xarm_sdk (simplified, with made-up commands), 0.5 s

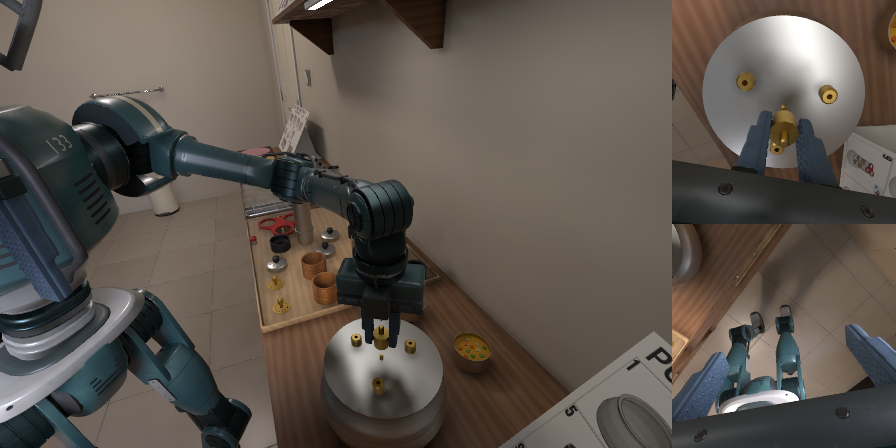R 369 -188 1244, 0 0 -100, 0 -100 0, 110. L 548 102 991, 0 0 -100, 100 4 0, 24. Base. Camera 613 -223 1364, -31 82 -48, 95 31 -8
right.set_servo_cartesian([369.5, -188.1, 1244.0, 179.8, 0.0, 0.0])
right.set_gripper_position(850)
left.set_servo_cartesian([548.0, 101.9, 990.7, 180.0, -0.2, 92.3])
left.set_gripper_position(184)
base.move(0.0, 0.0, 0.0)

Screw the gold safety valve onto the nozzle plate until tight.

right.set_servo_cartesian([369.3, -187.9, 1244.1, 179.8, 0.1, 0.0])
left.set_servo_cartesian([547.9, 102.0, 972.5, 179.9, -0.1, 92.2])
left.set_gripper_position(8)
